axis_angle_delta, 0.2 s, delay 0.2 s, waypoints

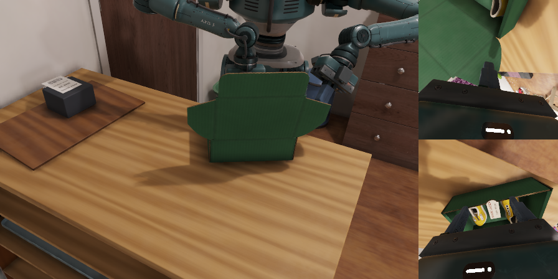R 419 -52 92, 14 3 -99, -21 98 0, 89. L 529 144 170, 64 -37 -68, -14 81 -57, 0. Base. Camera 1357 -3 653, -79 -13 -59, -17 99 1

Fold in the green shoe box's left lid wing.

right position: -0.1 -0.2 -1.4; rotation: -0.84 0.54 -0.09 0.9; gripper: 9.0
left position: -0.1 4.4 -1.8; rotation: 0.21 0.89 -0.40 1.2
base: 0.0 0.0 0.0
